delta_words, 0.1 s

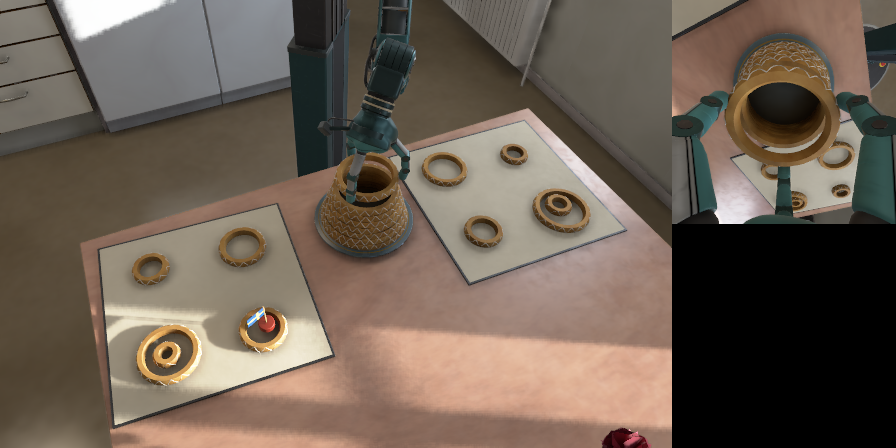R 72 794 783, 0 100 0, 52 0 86, 129, tips 0 -77 153, 64 37 153, -59 34 153. Base. Camera 948, 0 78 63, 100 0 0

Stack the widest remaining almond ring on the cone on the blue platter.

R left 1 down 12 away 1 close 15t500512502i487494502m511492501 B500500500
